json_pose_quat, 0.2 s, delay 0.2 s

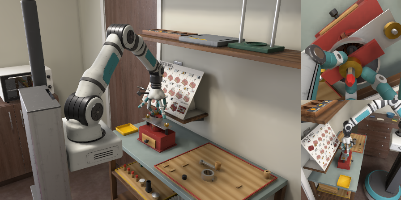R 568 327 207, 0 0 -100, 98 18 0, 29, tips 0 -22 146, 109 -35 133, 14 18 145, -13 19 146, -111 -36 131. Camera -193 -948 818, 46 82 -34, 87 -49 0
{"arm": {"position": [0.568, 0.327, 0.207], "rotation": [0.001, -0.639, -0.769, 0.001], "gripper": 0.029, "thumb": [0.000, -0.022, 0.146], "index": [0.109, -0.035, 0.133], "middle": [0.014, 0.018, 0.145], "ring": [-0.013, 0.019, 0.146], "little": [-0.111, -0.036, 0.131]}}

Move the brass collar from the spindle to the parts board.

{"arm": {"position": [0.568, 0.327, 0.234], "gripper": 0.013, "thumb": [0.000, -0.009, 0.140], "index": [0.101, -0.033, 0.139], "middle": [0.007, 0.009, 0.140], "ring": [-0.006, 0.008, 0.140], "little": [-0.101, -0.032, 0.139]}}
